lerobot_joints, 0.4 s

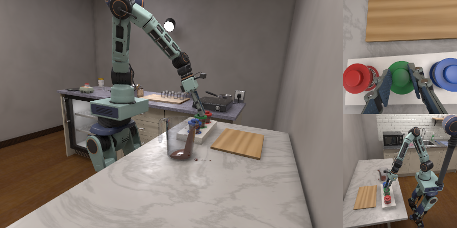R joints -123 -30 -101 134 -74 31 65, 470 96 118, 43 10 -90, 22 -98 -1, 35. Torso joints 421. Base. Camera 761 -850 351, -43 87 -25, 89 45 4
{"j1.pos": -123.3, "j2.pos": -30.0, "j3.pos": -100.5, "j4.pos": 134.1, "j5.pos": -73.8, "j6.pos": 30.9, "j7.pos": 64.5, "grip.pos": 25, "t1.pos": 420.9, "forward.pos": 0.0, "left.pos": 0.0, "turn_left.pos": 0.0}

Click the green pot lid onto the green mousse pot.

{"j1.pos": -124.3, "j2.pos": -30.1, "j3.pos": -101.7, "j4.pos": 134.3, "j5.pos": -74.9, "j6.pos": 30.5, "j7.pos": 65.6, "grip.pos": 22, "t1.pos": 421.1, "forward.pos": 0.0, "left.pos": 0.1, "turn_left.pos": 0.0}
